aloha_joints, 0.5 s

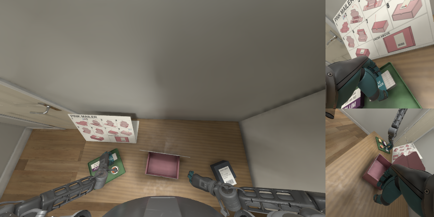R joints 18 79 -111 136 -33 -30 36, 60 -203 174, 12 -10 -99, 19 98 -8, 25, tips 15 27 124, 20 67 125, 4 67 125, -13 68 122. L joints -20 63 -61 99 -40 -52 135, 165 400 21, 1 0 -100, -88 -47 -1, 45, tips 16 -14 124, 21 -73 125, 4 -73 125, -12 -74 121. Torso joints 713. Base. Head 0 69. Camera 216 0 951, 36 0 -93, 0 -100 0
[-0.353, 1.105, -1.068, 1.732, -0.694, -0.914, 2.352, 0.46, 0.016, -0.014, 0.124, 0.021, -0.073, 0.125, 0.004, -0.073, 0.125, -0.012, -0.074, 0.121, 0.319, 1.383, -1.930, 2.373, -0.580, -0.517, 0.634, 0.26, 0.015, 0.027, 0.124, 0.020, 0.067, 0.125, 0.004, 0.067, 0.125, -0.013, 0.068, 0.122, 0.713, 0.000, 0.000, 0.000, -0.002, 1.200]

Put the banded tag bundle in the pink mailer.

[-0.391, 1.257, -1.087, 2.040, -0.635, -1.076, 2.283, 0.31, 0.017, -0.035, 0.120, 0.020, -0.059, 0.122, 0.004, -0.066, 0.123, -0.012, -0.073, 0.121, 0.318, 1.385, -1.930, 2.373, -0.581, -0.516, 0.635, 0.26, 0.015, 0.027, 0.124, 0.020, 0.066, 0.125, 0.004, 0.067, 0.125, -0.013, 0.068, 0.122, 0.713, 0.000, 0.000, 0.000, -0.001, 1.200]
